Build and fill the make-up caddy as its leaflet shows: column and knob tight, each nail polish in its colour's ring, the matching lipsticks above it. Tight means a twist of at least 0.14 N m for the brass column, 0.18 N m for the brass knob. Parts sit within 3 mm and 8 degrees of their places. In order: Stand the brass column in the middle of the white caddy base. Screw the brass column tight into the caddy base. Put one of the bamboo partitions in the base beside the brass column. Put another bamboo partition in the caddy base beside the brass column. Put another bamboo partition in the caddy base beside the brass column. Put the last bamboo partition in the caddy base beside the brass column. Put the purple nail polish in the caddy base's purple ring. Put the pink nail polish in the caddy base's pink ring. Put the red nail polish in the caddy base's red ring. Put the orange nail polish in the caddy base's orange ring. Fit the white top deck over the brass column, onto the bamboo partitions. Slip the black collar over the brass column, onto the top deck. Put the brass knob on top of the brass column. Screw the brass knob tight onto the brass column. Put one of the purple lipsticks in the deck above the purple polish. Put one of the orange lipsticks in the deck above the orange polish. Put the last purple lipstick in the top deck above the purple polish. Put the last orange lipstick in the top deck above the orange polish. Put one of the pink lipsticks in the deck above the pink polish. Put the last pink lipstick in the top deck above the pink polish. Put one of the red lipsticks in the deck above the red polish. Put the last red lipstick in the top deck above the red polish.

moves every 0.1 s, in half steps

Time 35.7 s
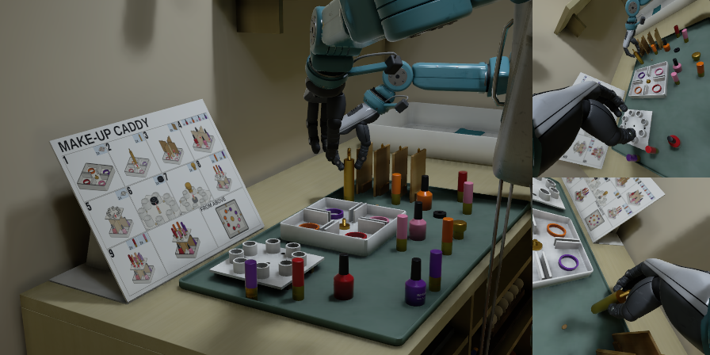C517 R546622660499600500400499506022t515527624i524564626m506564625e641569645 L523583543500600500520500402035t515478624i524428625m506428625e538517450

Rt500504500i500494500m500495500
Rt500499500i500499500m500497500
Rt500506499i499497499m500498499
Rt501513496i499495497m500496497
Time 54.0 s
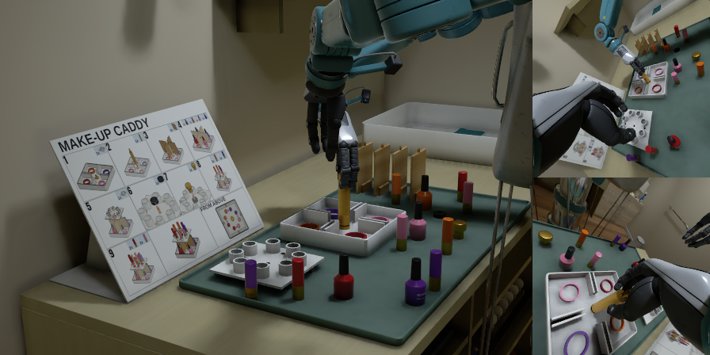C517 R538616611500600500511500401029t515525625i524568625m507569625e593536630 L523583543500600500520500402035t515478624i524428625m506428625e538517450

R499500499
hold
R499500499
hold
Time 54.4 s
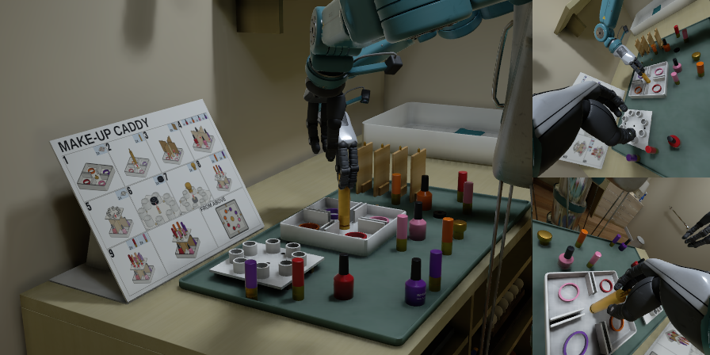C517 R538616611500600500511500401029t515525625i524568625m507569625e593536629 L523583543500600500520500402035t515478624i524428625m506428625e538517450

hold
Rt500505500i500497500m500496500
Rt500507500i500495500m500495500
Rm500495500
R500500500500502500500t500501500i500495500m500494500
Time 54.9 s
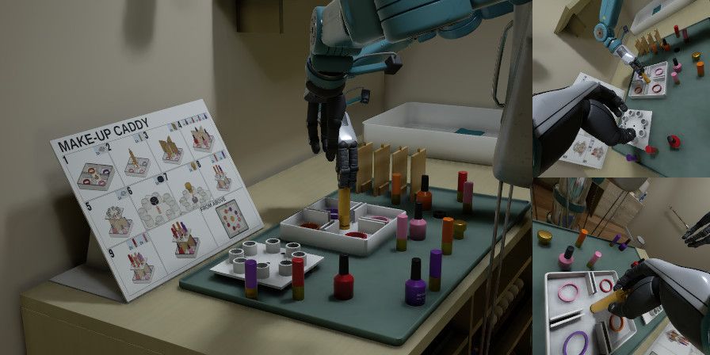C517 R538616611500600500511500401020t515529625i524564625m507564625e593536629 L523583543500600500520500402035t515478624i524428625m506428625e538517450

R501500499t500500499i500495500m500495500
Ri499500500m500494500e505506506
Rt501507498i499499499m500499499
R500500503500506500500t501514497i499497499m500497498
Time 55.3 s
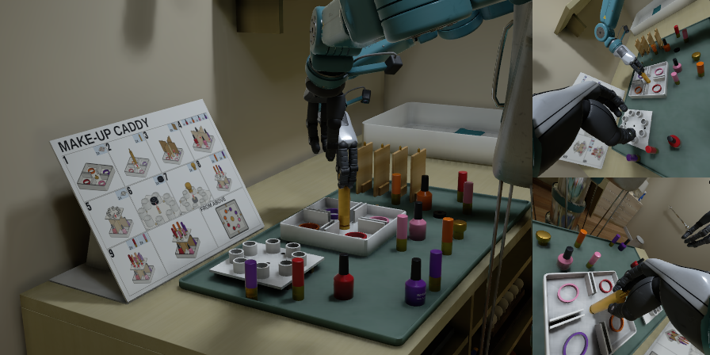C517 R538616610500600500510500400019t515527625i524562625m507560626e594537630 L523583543500600500520500402035t515478624i524428625m506428625e538517450

R499500501500526500500t501516496i499495498m499497497
R500500500500548500500t501514497m499495498
R501500499500570500500t502512497i499494498
R499500499499594501500
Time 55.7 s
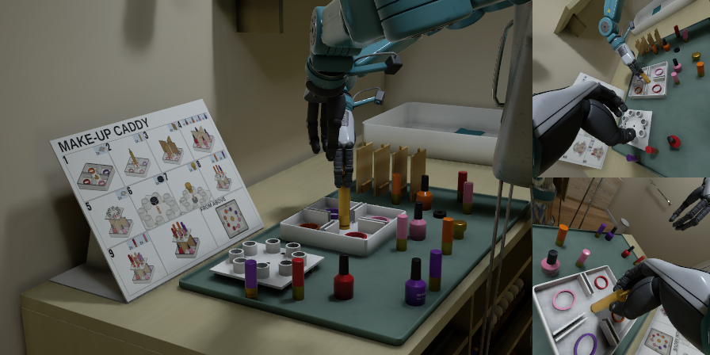C517 R538616611500600501477501403016t514530624i524562625m506561625e600532644 L523583543500600500520500402035t515478624i524428625m506428625e538517450

R500498497499588501500t502514496i499493498
R501498499496554501500t502515496i499492498m500494498
R500500497497526500500t503517495m500493497
R500498497500516500500
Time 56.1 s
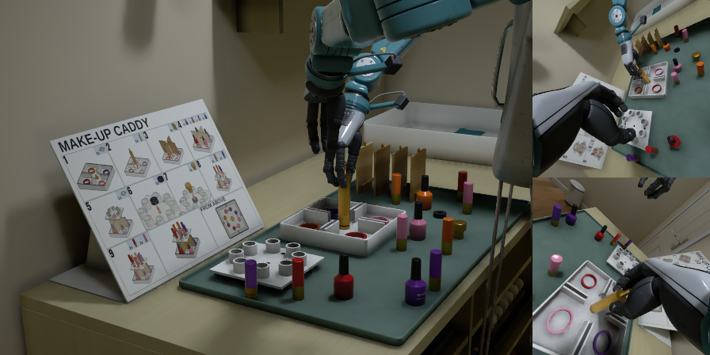C517 R538616611500600500437500423016t514530624i524562625m506560625e603524651 L523583543500600500520500402035t515478624i524428625m506428625e538517450

R500500497500514500500t503515496m500494497
R499500496500514500500t504517495
R499498496500514500500
R500498497500514500500
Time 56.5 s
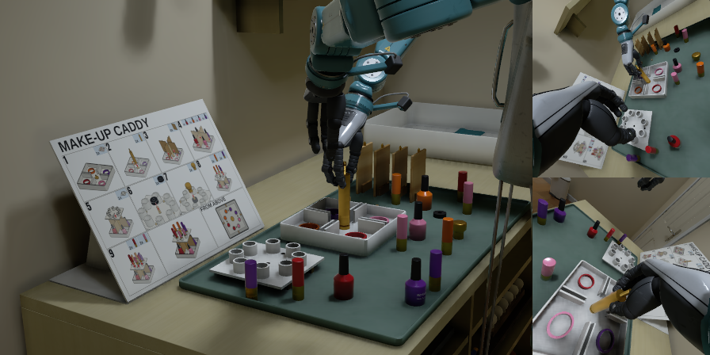C517 R538616611500600500428500430016t514530624i524562625m506560625e602520650 L523583543500600500520500402035t515478624i524428625m506428625e538517450

R500500497500514500500
R499500496500514500500
R500498494500514500500
R500498494500512500500
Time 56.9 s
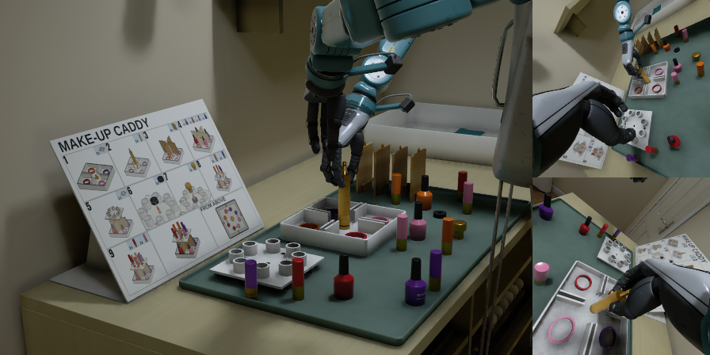C517 R538616611500600500421500439016t514530624i524562625m506560625e600516648 L523583543500600500520500402035t515478624i524428625m506428625e538517450

R499500496500512500500
R499500496500514500500
R497498494499514501500
R497498494499514501500e495488491
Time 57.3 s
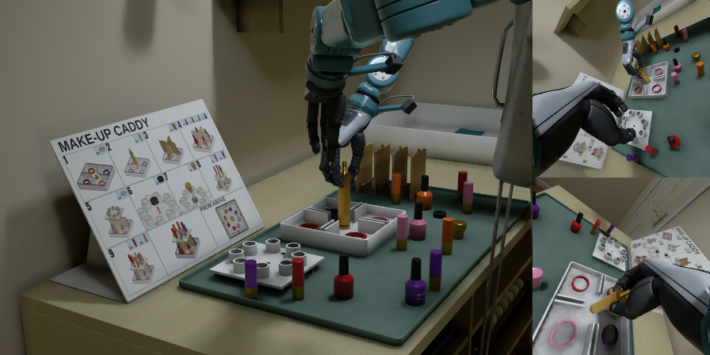C517 R538616611500600500416500446016t514530624i524562625m506560625e598513646 L523583543500600500520500402035t515478624i524428625m506428625e538517450

R497498494500522500500e495490491
R497498494500556500500e492488488
R497498494500590500500e495508494
R496498493500606500500e507546507
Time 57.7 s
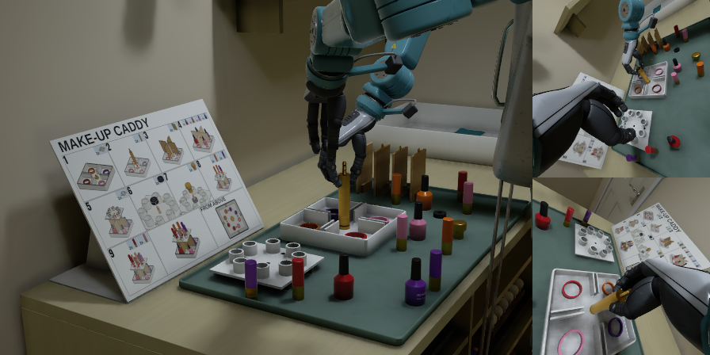C517 R538616611499600499401499485016t513530624i524561625m506560625e597512645 L523583543500600500520500402035t515478624i524428625m506428625e538517450

R497500494500614500500t506518495i498493498e519592509
R496500496500616500500e520620492
R497500497500618500500
R497500497500618500500
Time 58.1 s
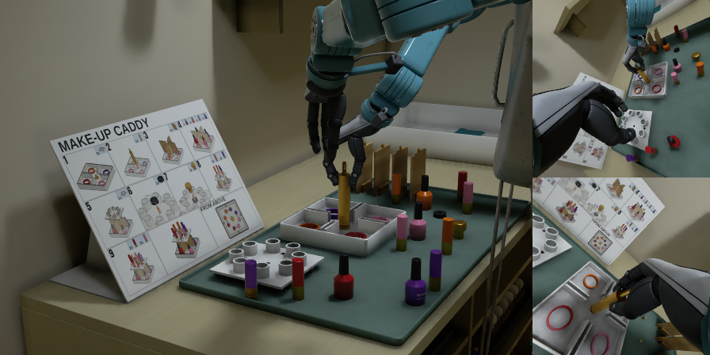C517 R538616611500600500424500565016t514530625i524562625m506560625e599532643 L523583543500600500520500402035t515478624i524428625m506428625e538517450

R493498495500618500500e481572414
R493498495500618503500e491586399
R496500498500616500500e487562386
R499500499500598500500
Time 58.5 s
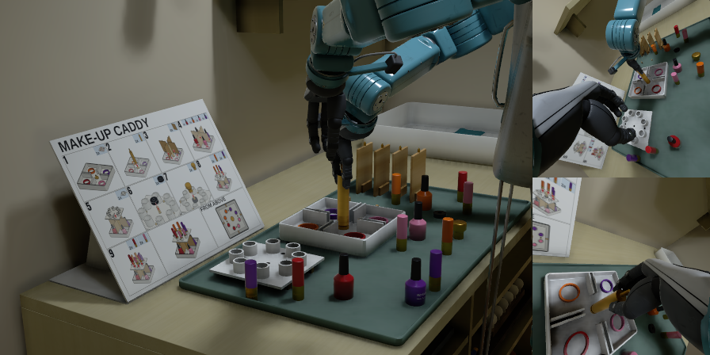C517 R538616611500600499501501600016t514530625i523562625m506560625e596547623 L523583543500600500520500402035t515478624i524428625m506428625e538517450

R499500499501576501500
R500500500501544501500t505517495i499491497
R500500500500516500500
hold
